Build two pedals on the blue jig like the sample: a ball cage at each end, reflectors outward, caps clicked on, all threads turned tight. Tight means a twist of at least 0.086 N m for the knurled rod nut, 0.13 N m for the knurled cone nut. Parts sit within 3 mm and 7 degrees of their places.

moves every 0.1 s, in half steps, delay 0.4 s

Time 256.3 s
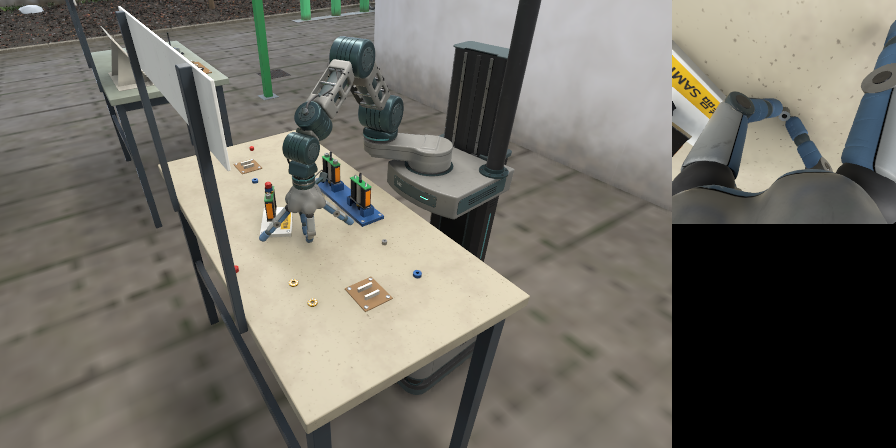C536 R474679487500600500529500404012t500485658i624500638m500516658r376500638e506574538

R500500503500500500500i493500506m500494498r507500506
Ri493500505r507500505
Ri493500505r507500505
R500502500m500494497
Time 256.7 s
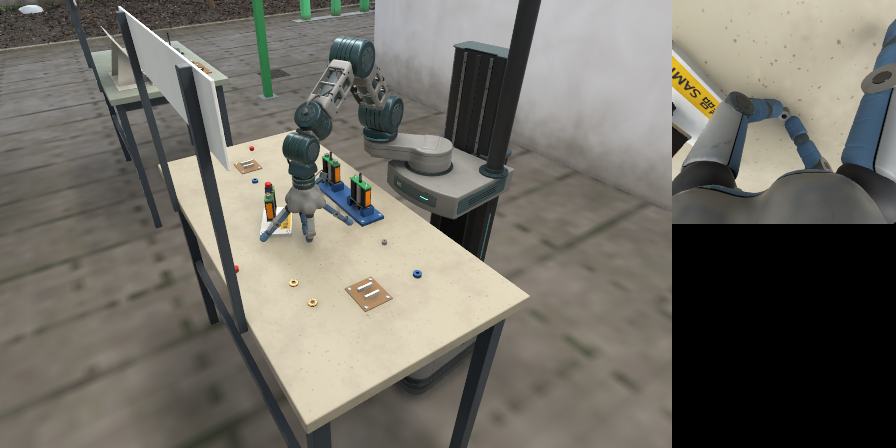C536 R473680487500600500529500404011t500485657i622500640m500515657r378500640e506574538

R500500500i493500504r506500504
R501486501
R506468503500502500500i496500503r505500503
R524446516500506500500
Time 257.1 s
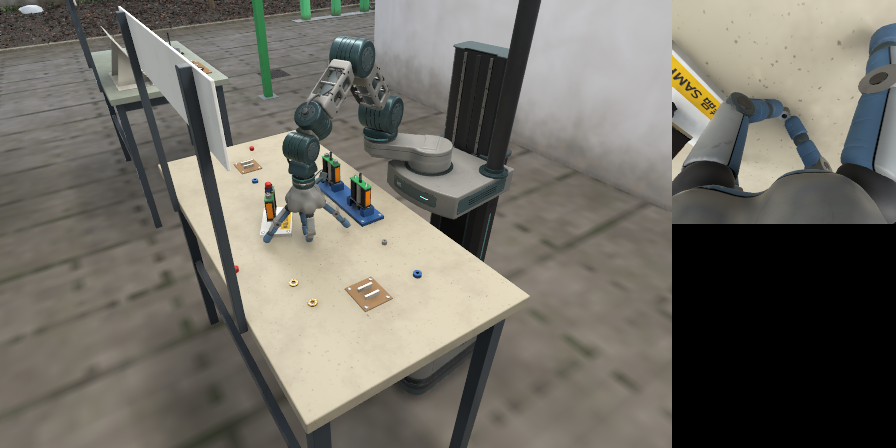C536 R473679487500600500529500404010t500485657i613500647m500515657r387500647e506574538

R545430529500510500500
R563422542500516500500
R576424549501522499500
R584428555501526499500
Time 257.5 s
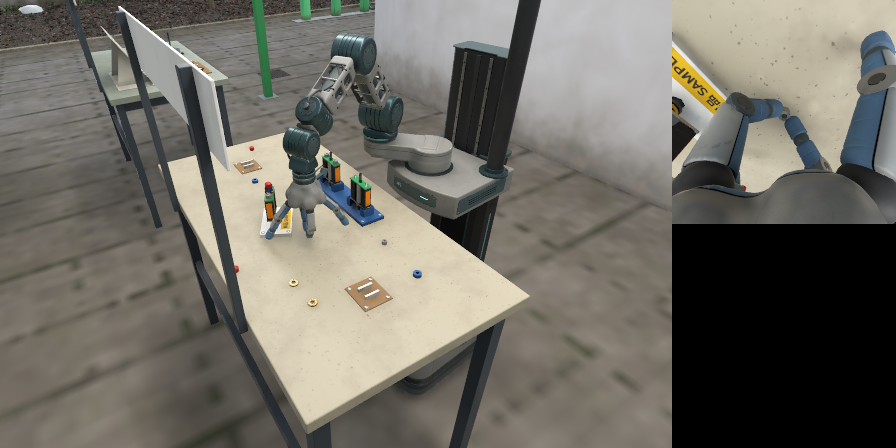C536 R475675488500600500528500404010t500485657i608500650m500515657r392500650e507573539

R585432557501526499500
R587438555501522499500
R583446554501520499500
R573458547500514497500
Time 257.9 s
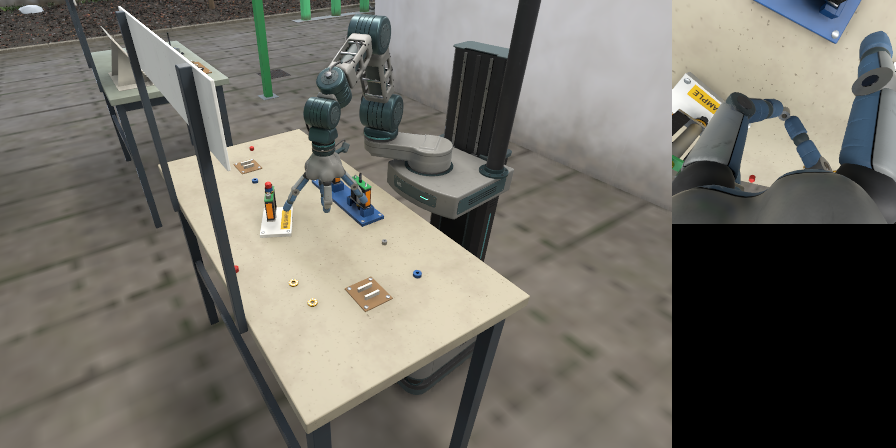C536 R489659497499600500515500401010t500485657i607500651m500515657r393500651e518564553

R560470539501508496500
R541486528503504497500
R527498516
R513502507
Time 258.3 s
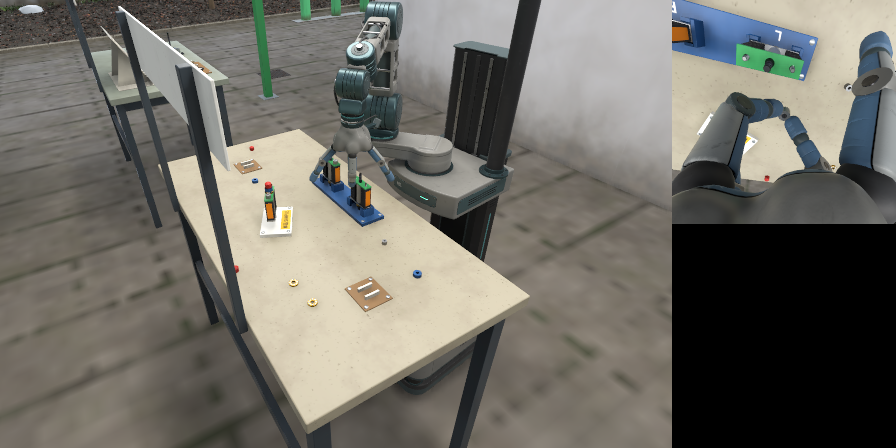C536 R508645510499600499498499400010t500485657i607500651m500515657r393500651e530559576

hold
hold
hold
R500516500
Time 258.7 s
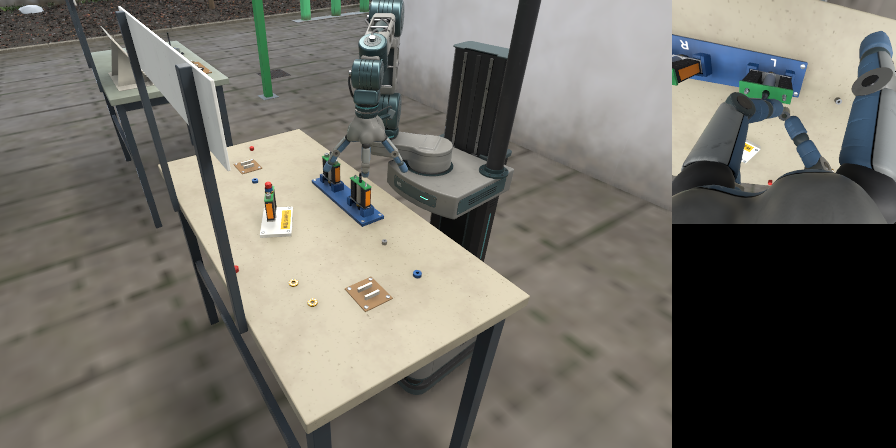C536 R515644514499600500496500400010t500485657i607500651m500515657r393500651e531559581

R501530501
R501534501
R499528501
R499522501
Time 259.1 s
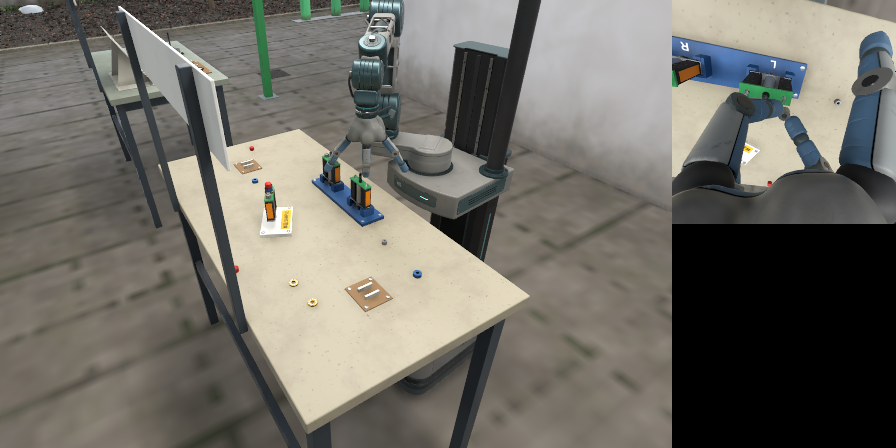C536 R515644514500600500496500400010t500485657i607500651m500515657r393500651e531559581

R500518500
R500510500
hold
hold
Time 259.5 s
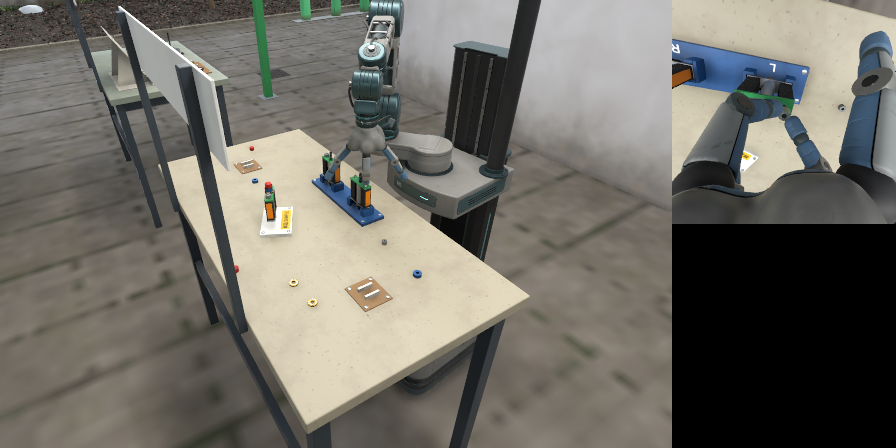C536 R515651514500600500496500400010t500485657i607500651m500515657r393500651e531559579

R500502500500544500500t500505497i499500500m500493496r502500501
R500502500500586500500t500506497i498500501m500492496r505500503
R500500500500602500500i496500502r506500504
R500500500500604500500i494500503r506500503
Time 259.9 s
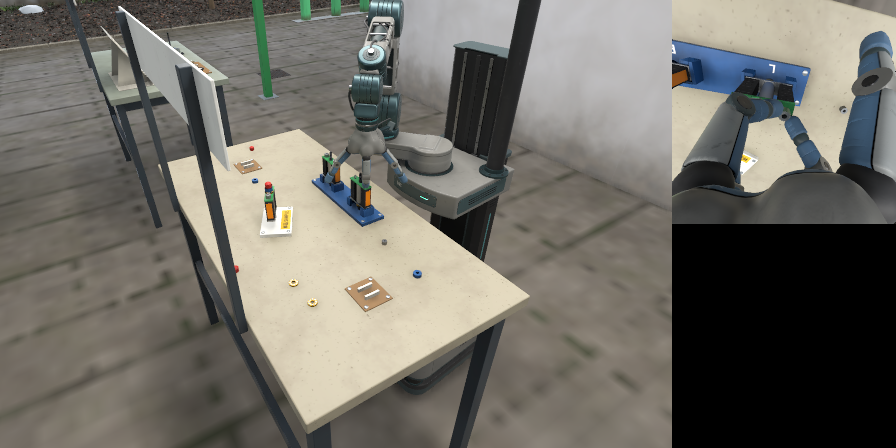C536 R515652514500600500496500400010t500485657i607500651m500515657r393500651e531559578

R500500500500606500500i494500503r505500502e508502500
R500500500500606500500i494500503
R500500500499604499500
R499502499499604499500
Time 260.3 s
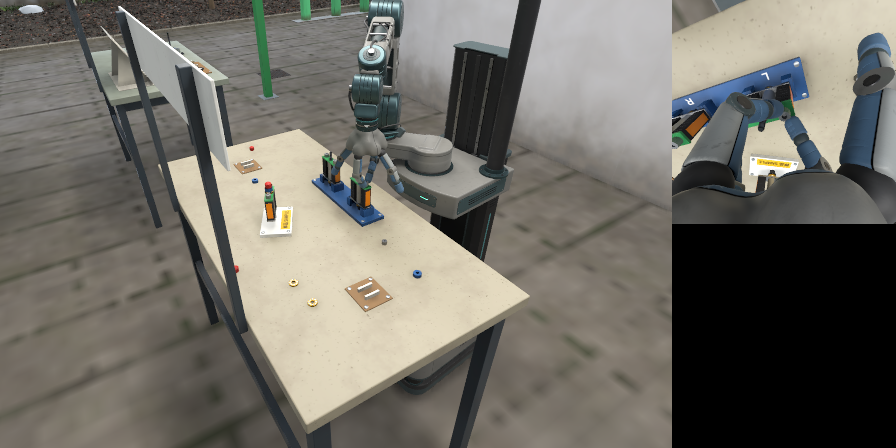C536 R515652514500600500440500420010t500486657i605500652m500515657r398500654e531559578

R500500500500604500500i498500501m500491496r501500501
R500500500500598500500
R499500499500562500500
hold
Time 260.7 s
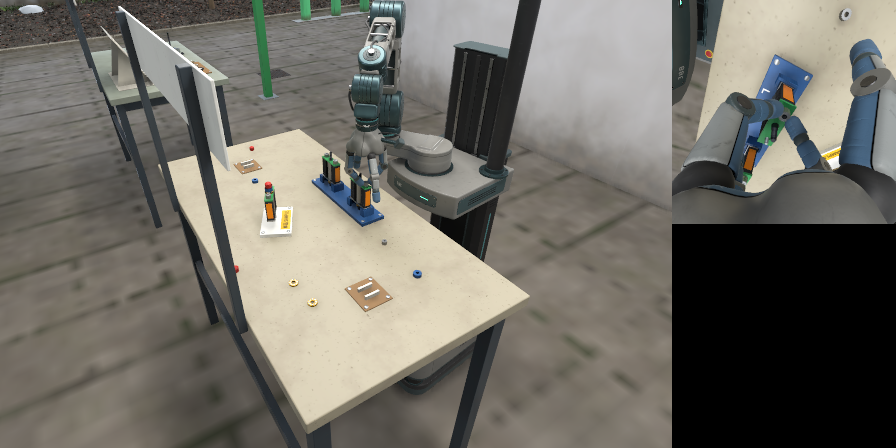C536 R515653514500600500401500485010t500486657i599500655m500515657r402500655e532559578

hold
hold
Rt500503499m500496498
R500500500500492500500t500499500m500501500
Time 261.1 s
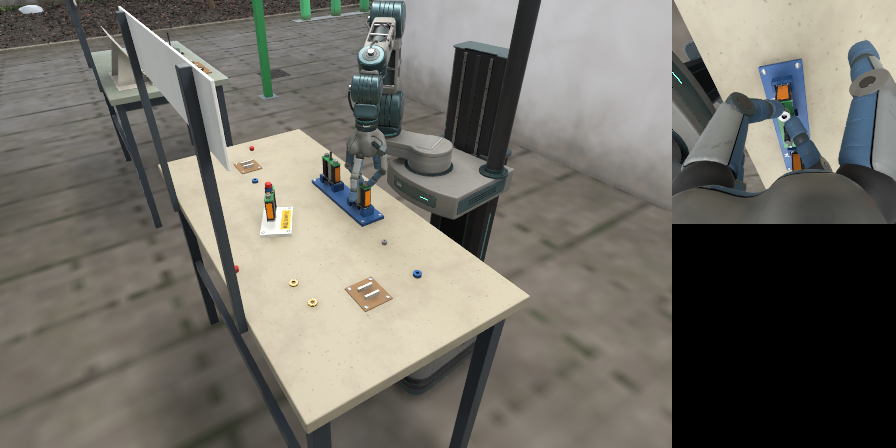C536 R515652514500600500409500541010t500486657i598500656m500515657r402500656e532559578

R500502500500456500500t500498500m500502500
R500502500500418500500t500496500m500504500
R500500500500400500500
R500500500500396500500
R500500500500396500500t500499500i510500495r490500495
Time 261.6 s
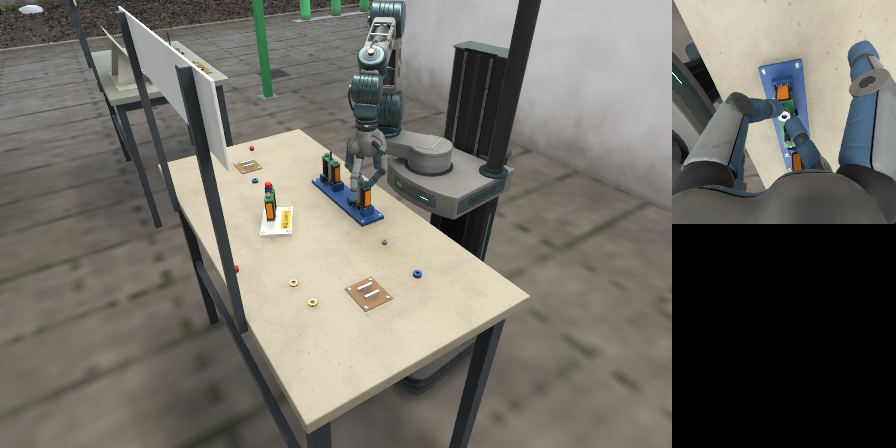C536 R515652514500600500406500535012t500485657i598500656m500516657r402500656e532559578

R500500500500396500500t500499500i515500491m500501500r483500490
R500500500500396500500i515500491r483500490
R500500500500396500500t500499500i514500490r486500490
R500500500500396500500i513500490r488500491
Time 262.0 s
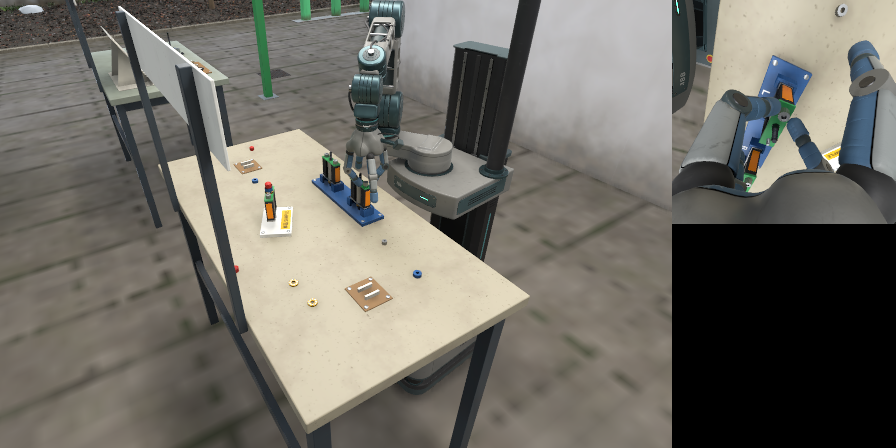C536 R515653514500600500404500472018t500482657i598500656m500519657r402500656e531559578

R500500500500402500500r491500492
R500500500500438500500i507500495
Ri504500497
hold
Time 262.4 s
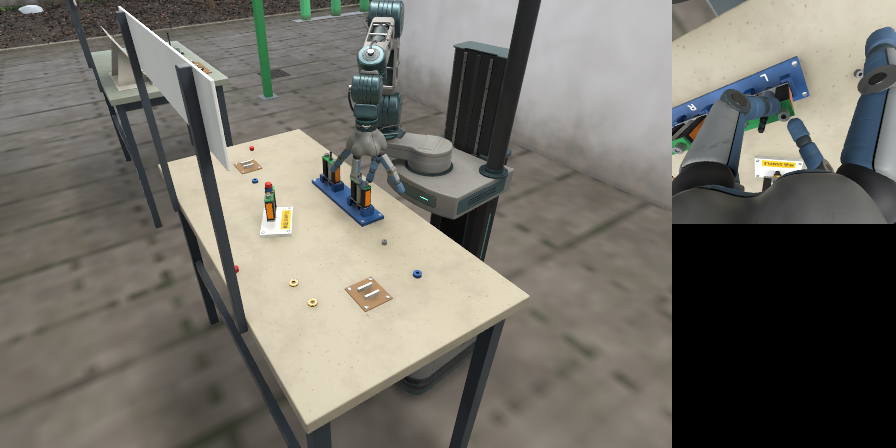C536 R515653514500600500451500413020t500481657i613500647m500520657r385500646e531559578

Rr499500499
Rt500504500m500495500
hold
Rt500504500
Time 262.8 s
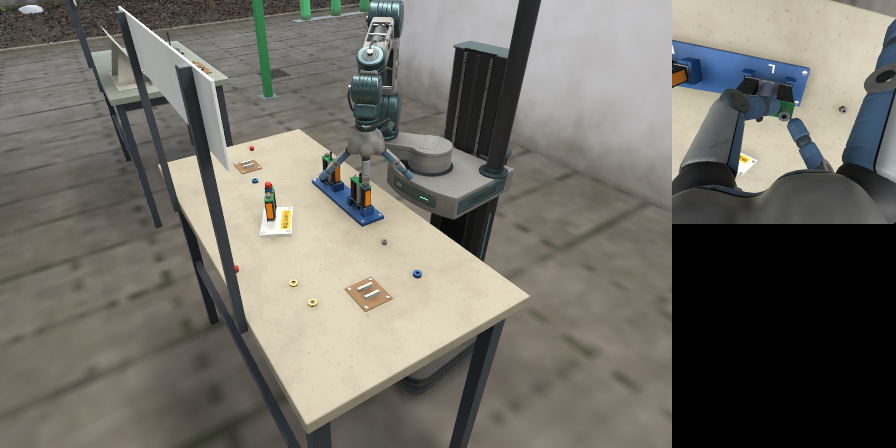C536 R515653514501600500496500400020t500480657i623500639m500520657r377500639e531559578

Rt500505500m500495500
R500500500500508500500m500499500
R500500500500544500500t500502499m500496498
R500500500500582500500t500504497i497500503m500491495r503500502
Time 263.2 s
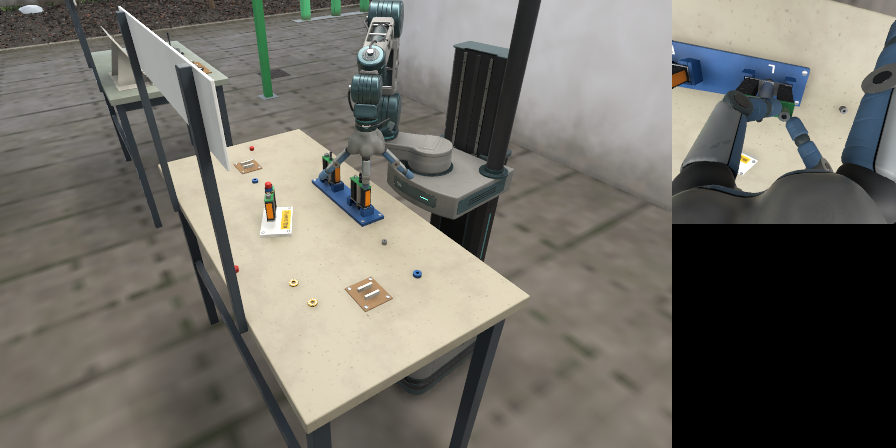C536 R515653514500600500496500400014t500483657i624500638m500516657r376500638e531559578

R500500500500600500500t500506495i493500506m500486492r507500506
R500500500500604500500i493500506m500488493
R500500500500604500500t500507497i493500506m500488494r507500505e507500499
R500498500500604500500i493500505r507500505
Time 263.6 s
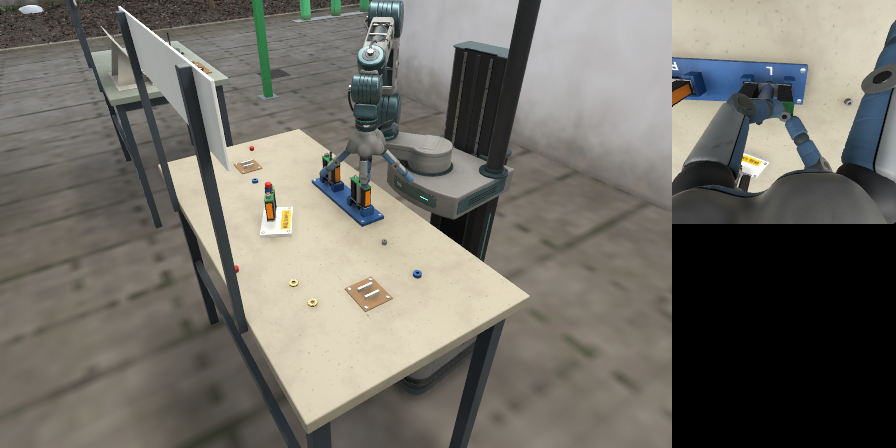C536 R515653514500600500465500406011t500485657i624500638m500515658r377500639e531559578

R501498501500604500500i493500505r507500505
R499500499500604500500i493500505r507500505
R499500499500604500500i493500505r507500505
R501498501500598500500t500507496i493500505r507500504
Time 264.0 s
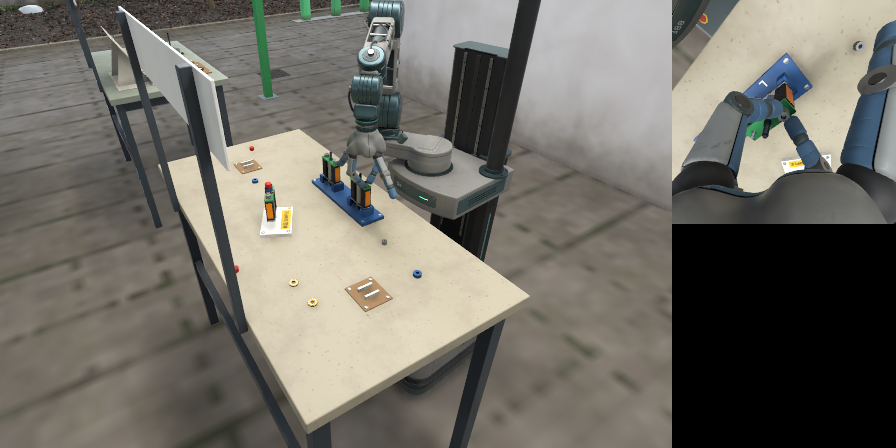C536 R515653514500600500414500449009t500485657i617500645m500514657r384500645e531559578

R500498500500562500500i495500503r507500504
Ri499500501r507500504
Ri503500498r507500504
hold
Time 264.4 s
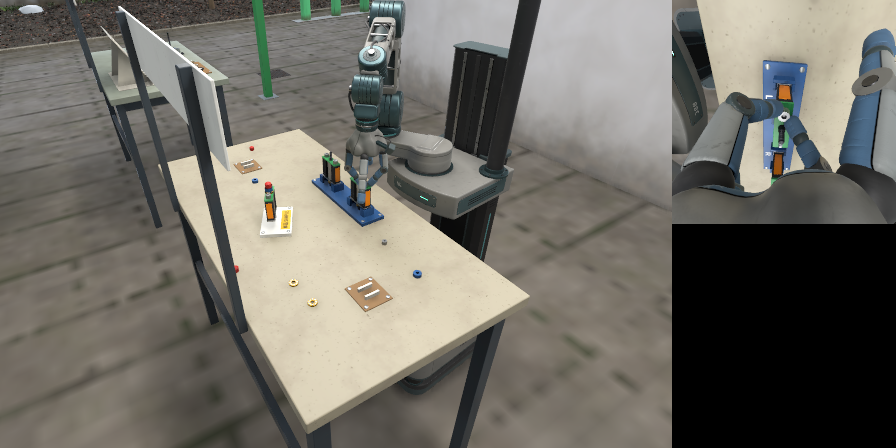C536 R515653514500600500405500532009t500486657i608500651m500514657r393500651e532559578

Rt500505498m500491496r502500501
Rt500502499i499500501m500497498r499500499
R500500500500492500500t500499500i498500502m500501500r497500498
R500500500500456500500t500497500m500503500
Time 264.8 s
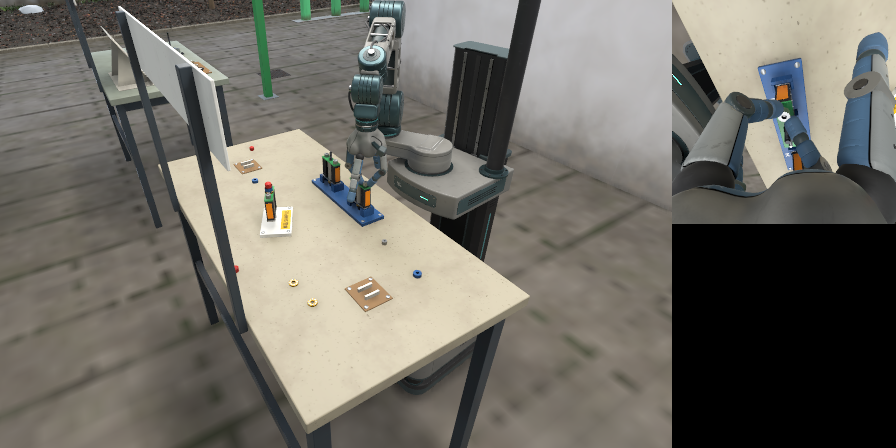C536 R515653514500600500409500541009t500486656i608500651m500514657r401500655e532559578

R500500500500418500500t500496500m500503500
R500500500500400500500
R500500500500396500500
R500500500500396500500i508500495m500502500r490500494
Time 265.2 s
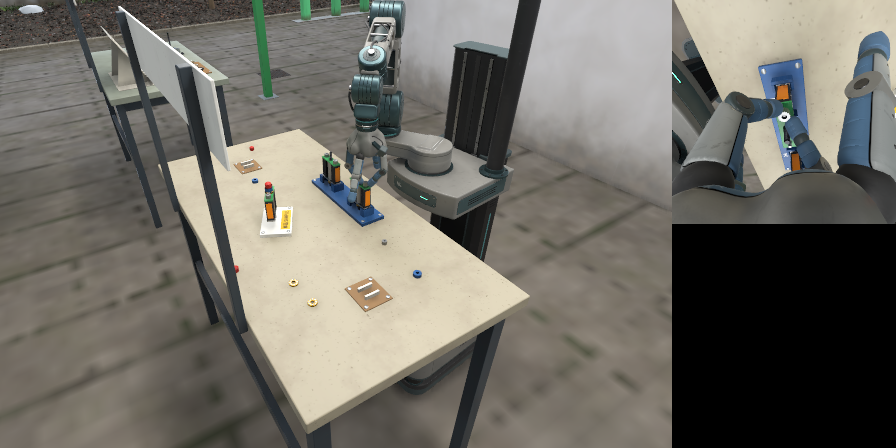C536 R515653514500600500406500535012t500485657i607500652m500516658r399500654e532559578

R500500500500396500500i511500492r487500492
R500500500500396500500i509500494r486500491
R501500501500396500500t500499501i511500491r488500491
R500500500500396500500i509500492r490500492
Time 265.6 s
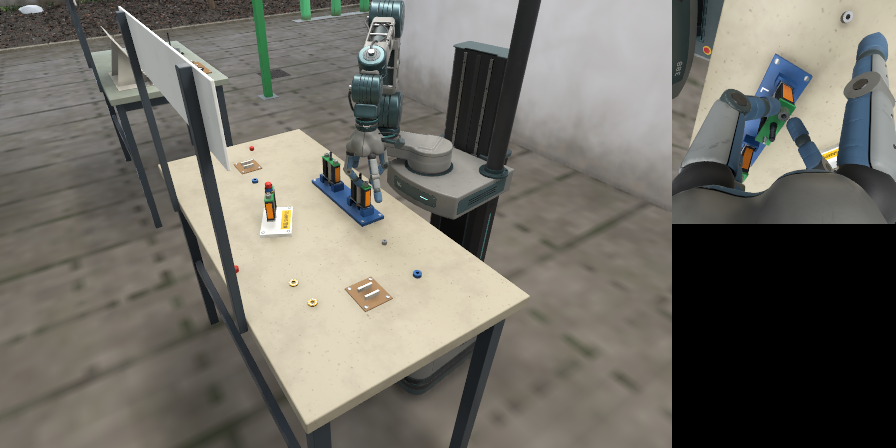C536 R515653514500600500411500454018t500481657i607500652m500518657r397500653e531559578

R500500500501402501500i506500495r492500494
R500500500501438501500i504500496r495500496
hold
R500500500500498500500r499500499
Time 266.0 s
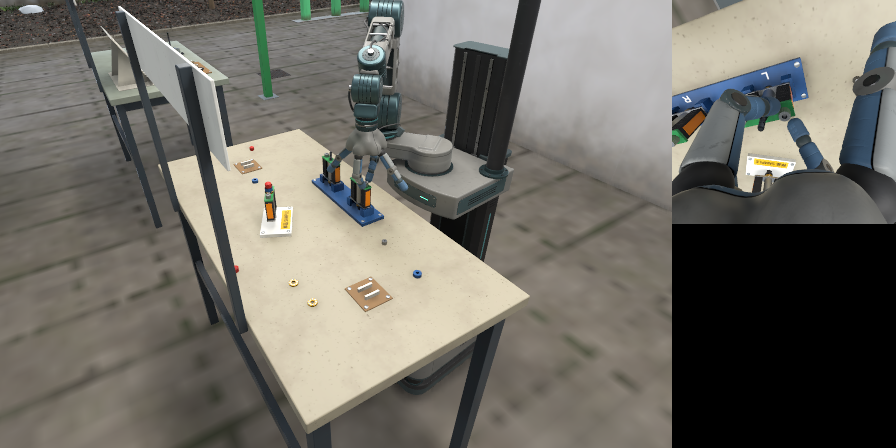C536 R515653514500600499469499405020t500480658i620500642m500520657r381500642e531559579

hold
Rt500506500m500495500
hold
Rt500506500m500495500
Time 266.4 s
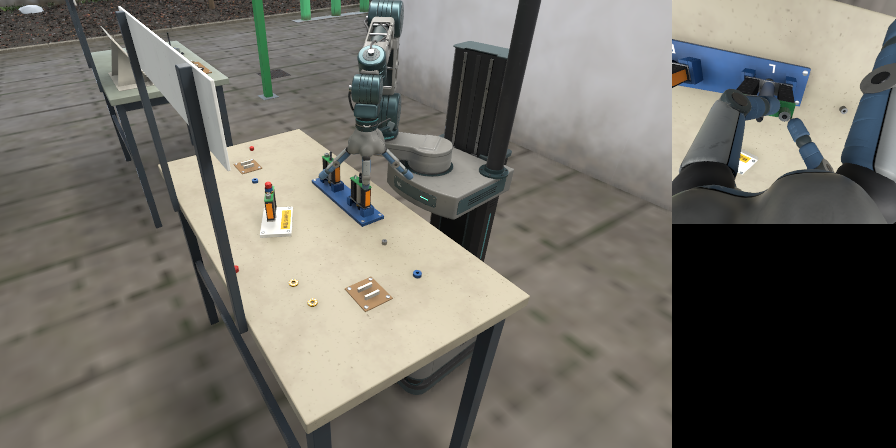C536 R515653514500600500496500400020t500480658i624500638m500520657r376500638e531559579

R500500500500502500500t500506500m500495500
R500500500500510500500t500503498m500496498
R501500499500544500500t500506496i498500502m500492495r502500502
R501500499500582500500t500508494i494500505m500487492r506500505
R500500500500600500500i493500506r507500506
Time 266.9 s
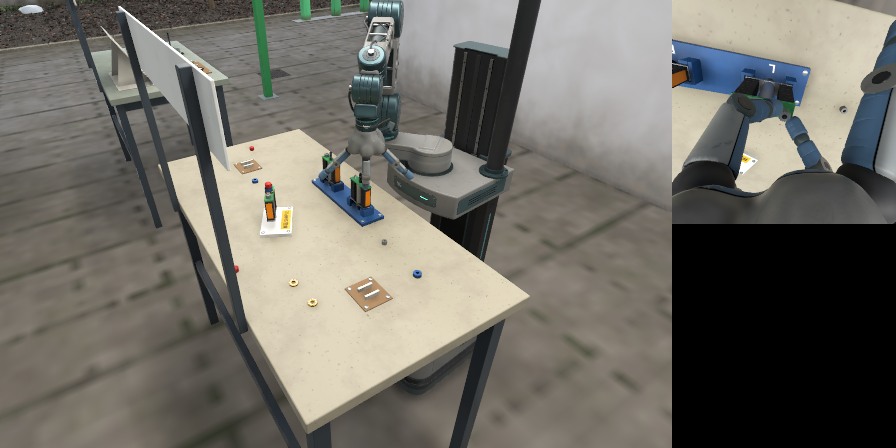C536 R515653514500600500496500400012t500485658i624500638m500516658r376500638e531559579

R500498500500604500500t500508496i493500506r507500506
R500498500500604500500i493500505m500489494r507500505e509502497
R500498500499604499500i493500505r507500505
R500498500499604499500i493500505r507500505
